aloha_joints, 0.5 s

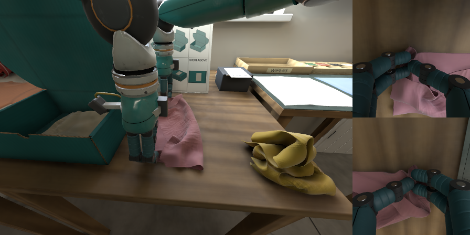R joints 89 24 -70 49 77 -80 59, 603 -67 15, 0 0 -100, 96 -28 0, 0, tips 0 -5 138, 12 8 142, -12 8 142. L joints 123 23 -123 107 -84 40 83, 368 2 15, 0 1 -100, 96 -28 0, 0, tips 0 4 138, 12 -8 142, -12 -9 142. Torso joints 447. Base. Head -12 38. Camera 190 -18 240, 77 -16 -61, -21 -98 0
[2.155, 0.407, -2.152, 1.864, -1.461, 0.698, 1.456, 0.00, 0.000, 0.004, 0.138, 0.012, -0.008, 0.142, -0.012, -0.009, 0.142, 1.550, 0.420, -1.216, 0.863, 1.348, -1.404, 1.038, 0.00, 0.000, -0.005, 0.138, 0.012, 0.008, 0.142, -0.012, 0.008, 0.142, 0.447, 0.000, 0.000, 0.000, -0.210, 0.662]

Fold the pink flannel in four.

[2.146, 0.409, -2.143, 1.838, -1.441, 0.710, 1.423, 0.00, 0.000, -0.006, 0.135, 0.012, 0.002, 0.140, -0.012, 0.001, 0.140, 1.541, 0.436, -1.216, 0.910, 1.343, -1.409, 1.069, 0.00, 0.000, 0.005, 0.135, 0.012, -0.002, 0.139, -0.012, -0.003, 0.139, 0.447, 0.000, 0.000, 0.000, -0.211, 0.661]
